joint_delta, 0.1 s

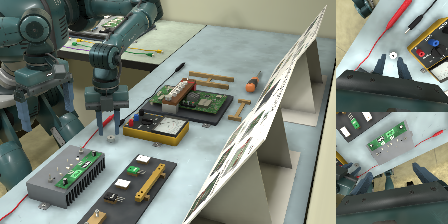R joints 107 54 -93 102 -78 98 -132, 451 -262 959, 0 0 -100, 0 -100 0, 110. L joints 98 -1 -103 77 101 -78 30, 450 -77 839, 0 -1 -100, 71 71 -1, 32. Torso joints 290. Base. Camera 1192 -788 1413, -54 71 -46, 80 61 0

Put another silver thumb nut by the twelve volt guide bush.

L495504497503496504500500
